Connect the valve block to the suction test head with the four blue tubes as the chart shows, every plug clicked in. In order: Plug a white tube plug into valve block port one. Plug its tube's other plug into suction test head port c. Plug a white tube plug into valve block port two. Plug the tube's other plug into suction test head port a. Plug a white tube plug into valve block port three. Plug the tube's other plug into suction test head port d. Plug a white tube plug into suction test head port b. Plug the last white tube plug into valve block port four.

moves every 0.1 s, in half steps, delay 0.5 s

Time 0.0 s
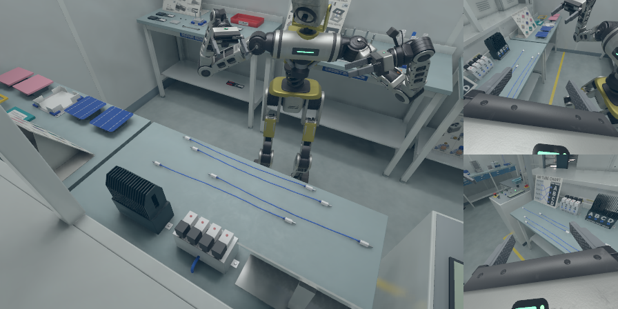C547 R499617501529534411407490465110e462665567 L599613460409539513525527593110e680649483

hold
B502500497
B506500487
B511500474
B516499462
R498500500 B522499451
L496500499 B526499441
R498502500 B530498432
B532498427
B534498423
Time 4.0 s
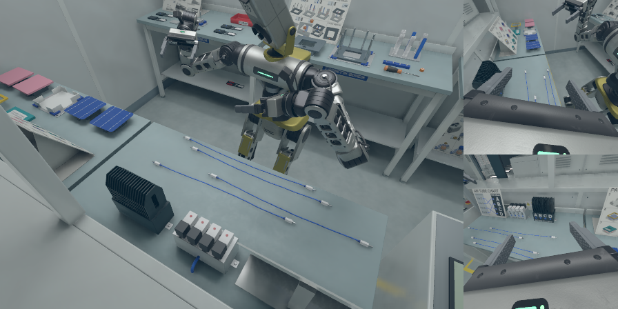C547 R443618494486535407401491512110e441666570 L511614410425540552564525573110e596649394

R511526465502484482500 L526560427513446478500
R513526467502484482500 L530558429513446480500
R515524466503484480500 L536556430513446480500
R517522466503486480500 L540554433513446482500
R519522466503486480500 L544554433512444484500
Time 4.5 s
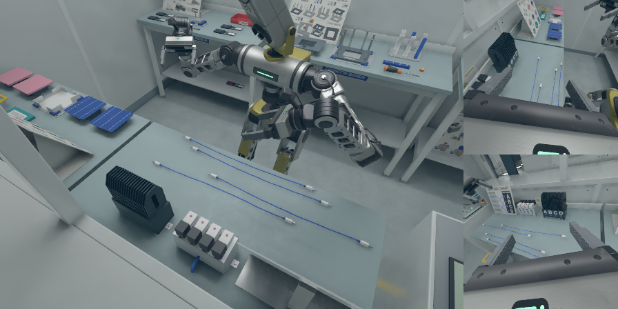C547 R445623486502537407400503499110e442668569 L514627394417550526534508594110e609649398

R523522467503486480500 L549552436510444483500
R527520467505488480500 L555548439510444485500
R529518466505488480500 L557546441510442487500
R533514466507488481500 L560544444508442487500
R537512465507488481500 L562540446506442489500
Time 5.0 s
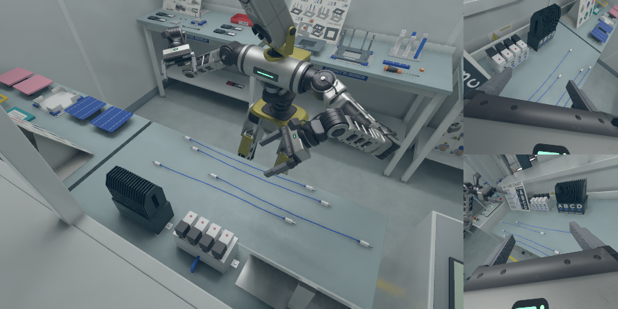C547 R449630477522537410403521485110e442668569 L524642376423563492485494599110e623645403

R541508465509488481495 L565538451505442491495
R547504466513488482500 L567536453505442493500
R549500466515490482493 L569536455503440494494
R553498469516490484500 L568534459501440494500
R554494471520492487493 L567532465501442496494
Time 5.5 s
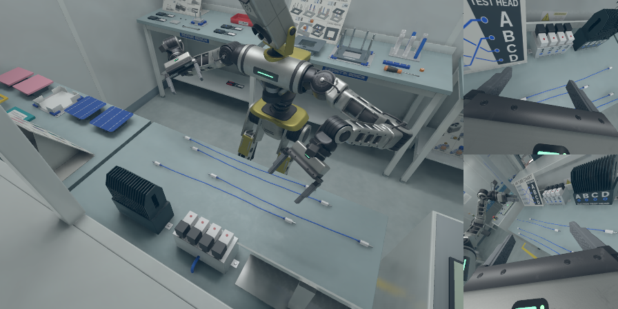C547 R458635467541536416412541475110e438663567 L541655359447574459432492573109e631641408

R559490470524496487500 L569534467500442498500
R563486470528498490493 L575536470500442498492
R565484471533504493500 L576540474500442500500
R565484471537510495491 L578542478498440500492
R563484468541520498500 L581546485500440500500
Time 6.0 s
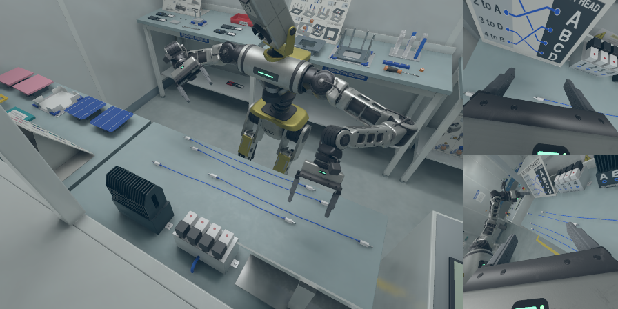C547 R470634459552540425421556475092e430652559 L557663349475577441406494533093e634639410

R557486468544528502493 L580546489500444500492
R549492466544538506500 L575542494500448498500
R543498466542542506494 L567540499502454498494
R533506464537546507500 L558536502502460498500
R527512463535548509495 L552532503502464498495
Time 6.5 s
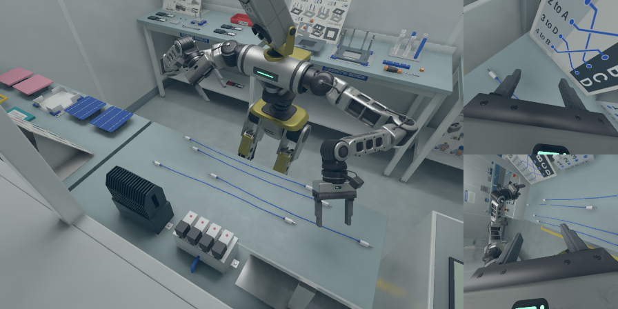C547 R487631451551558437425566500076e423644529 L577674342509576436402495479077e635640411

R523520463531550508500 L544528504501468496500
R518528460529550510496 L540524505503472496496
R511538461529550512500 L533522507502476498500
R509546461526550514500 L529520508502480498500
R503556462526552516500e557464449 L523518507502482498500
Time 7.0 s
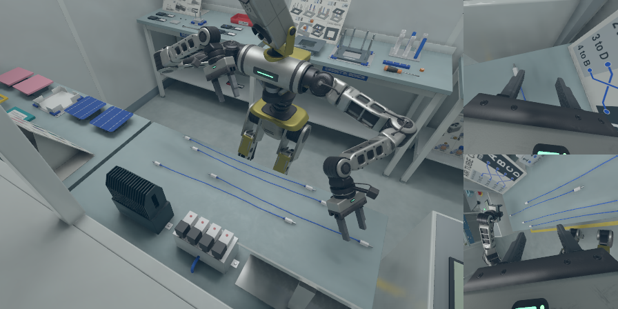C547 R498632440521584450433550555058e430622501 L596685342537577447421496439058e635642412

R497562461524552515500e557468455 L522514505500482498500
R491570462522550517500e558470460 L518512504500484498500
R487578466522550519500e560484458 L515512506502486498500
R478586469521550523500e564490458 L511510506502488498500
R472592472519550525500e563510456 L510510503500490498500
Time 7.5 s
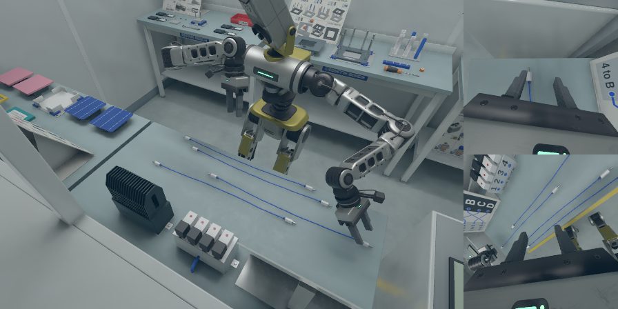C547 R500642430494595468460527588054e445611484 L603690343547577457433499426054e634644411

R461596474517550527500 L508508501500490500500
R456602480517548527500 L508506503500492500500
R452602485513544526500 L506504503500494500500
R449594489509538525500 L506504501500494500500
R452578493507532523500 L504504501
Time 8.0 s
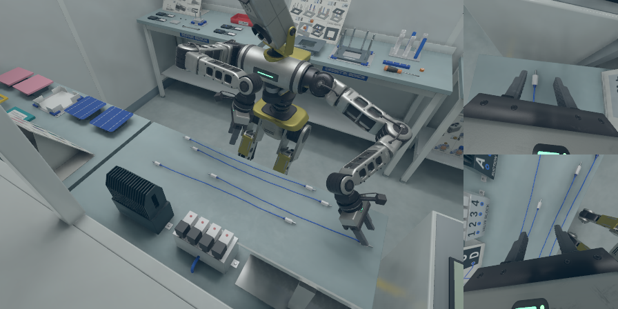C547 R495664422467594497503504600054e461608473 L607693344553576463443500418054e633646411

R462560497503524519500 L502502500500496500500
R474540498502516512500
R482526500501508508500 L500500500
R490512499499504504500
hold
